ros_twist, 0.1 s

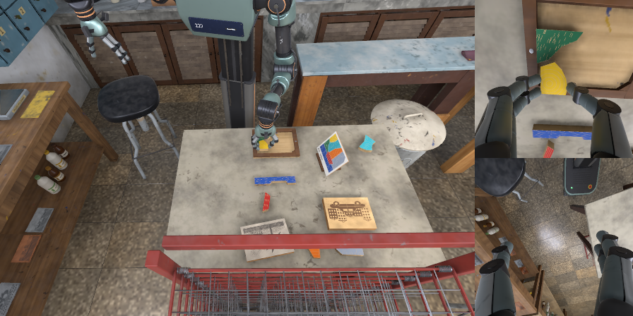R 368 -365 425, 0 0 -100, 0 100 0, 126, tips 0 -75 146, 12 74 147, -12 74 147. L 366 270 52, 0 -1 -100, -29 96 -1, 38, tips 0 28 145, 12 -27 146, -12 -27 146. Base. Camera 1044 387 968, -53 -20 -83, -29 96 -5

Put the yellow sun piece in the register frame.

right_twist: {linear: {x: 0.000, y: 0.000, z: 0.000}, angular: {x: 0.00, y: 0.00, z: 0.00}}
right_gripper: {position: 0.126}
right_thumb: {thumb_x: 0.000, thumb_y: 0.000, thumb_z: 0.000}
right_index: {index_x: 0.000, index_y: 0.000, index_z: 0.000}
right_middle: {middle_x: 0.000, middle_y: 0.000, middle_z: 0.000}
left_twist: {linear: {x: 0.002, y: -0.004, z: -0.038}, angular: {x: 0.00, y: 0.00, z: 0.00}}
left_gripper: {position: 0.023}
left_thumb: {thumb_x: 0.000, thumb_y: 0.000, thumb_z: 0.000}
left_index: {index_x: 0.000, index_y: 0.000, index_z: 0.000}
left_middle: {middle_x: 0.000, middle_y: 0.000, middle_z: 0.000}
cmd_vel: {linear: {x: 0.000, y: 0.000}, angular: {z: 0.00}}
